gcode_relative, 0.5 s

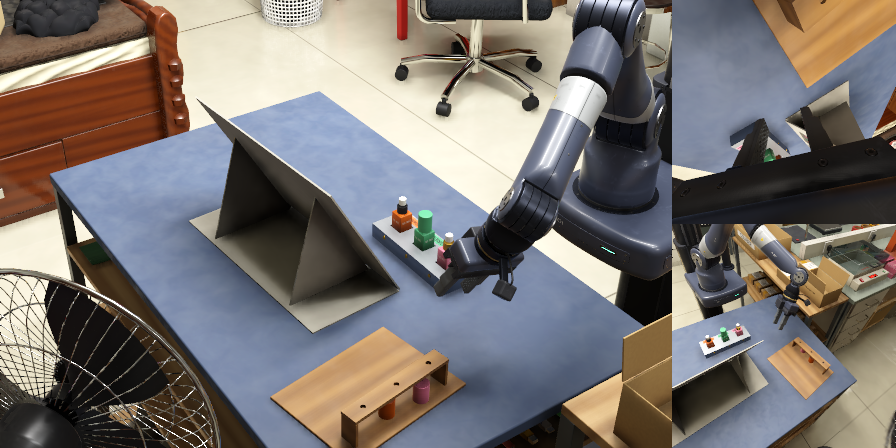R 574 87 125, 11 -49 -86, 95 -19 23, 43. Base. Camera 1508 997 1150, -50 -65 -57, -79 61 -1

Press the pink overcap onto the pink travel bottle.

G91 G1 X77.3 Y64.0 Z-12.6 A-14.0 B7.3 C11.2 S42.7
